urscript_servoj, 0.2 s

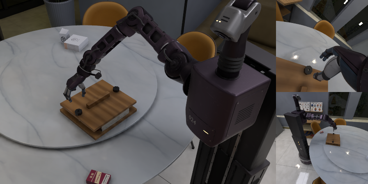R joints 39 104 -83 88 -32 16 125, 313 -566 176, 0 0 -100, 100 -7 0, 49, tips 12 9 105, 20 70 106, 5 70 105, -8 33 55, -18 33 50. Torso joints 759. Base. Camera 625 413 1020, -43 -65 -63, -84 54 2
servoj([0.6755, 1.8197, -1.4544, 1.5363, -0.5606, 0.2826, 2.1858])
rq_move(102)
set_thumb([0.012, 0.009, 0.105])
set_index([0.020, 0.070, 0.106])
set_middle([0.005, 0.070, 0.105])
set_ring([-0.008, 0.033, 0.055])
set_little([-0.018, 0.033, 0.050])
set_torso([0.759])
set_base([0.000, 0.000, 0.0000])

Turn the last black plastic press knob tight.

halt
